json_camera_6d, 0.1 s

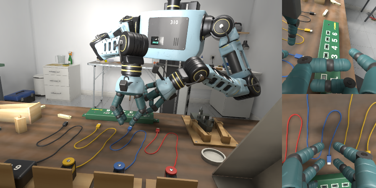R -39 77 519, -8 98 17, -98 -11 14, 15, tips 19 -16 131, 19 15 131, -19 16 131, -19 -16 131. L 0 31 619, -82 50 27, 1 -46 89, 8, tips 19 45 131, 19 20 93, -19 -44 131, -19 -20 93. Base. Camera 1002, 6 -96 -27
{"right": {"position": [-0.039, 0.077, 0.519], "rotation": [-0.154, 0.160, -0.975, -0.985, -0.105, 0.138], "gripper": 0.015, "thumb": [0.019, -0.016, 0.131], "index": [0.019, 0.015, 0.131], "middle": [-0.019, 0.016, 0.131], "ring": [-0.019, -0.016, 0.131]}, "left": {"position": [0.000, 0.031, 0.619], "rotation": [-0.569, -0.734, -0.371, 0.008, -0.456, 0.890], "gripper": 0.008, "thumb": [0.019, 0.045, 0.131], "index": [0.019, 0.020, 0.093], "middle": [-0.019, -0.044, 0.131], "ring": [-0.019, -0.020, 0.093]}, "base": [0.000, 0.000, 0.000]}

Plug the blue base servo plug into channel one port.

{"right": {"position": [-0.039, 0.081, 0.521], "rotation": [-0.154, 0.159, -0.975, -0.985, -0.105, 0.138], "gripper": 0.016, "thumb": [0.019, -0.016, 0.131], "index": [0.019, 0.016, 0.131], "middle": [-0.019, 0.016, 0.131], "ring": [-0.019, -0.016, 0.131]}, "left": {"position": [-0.021, 0.036, 0.615], "rotation": [-0.543, -0.690, -0.480, -0.170, -0.469, 0.867], "gripper": 0.008, "thumb": [0.019, 0.045, 0.131], "index": [0.019, 0.020, 0.093], "middle": [-0.019, -0.045, 0.131], "ring": [-0.019, -0.020, 0.094]}, "base": [0.000, 0.000, 0.000]}
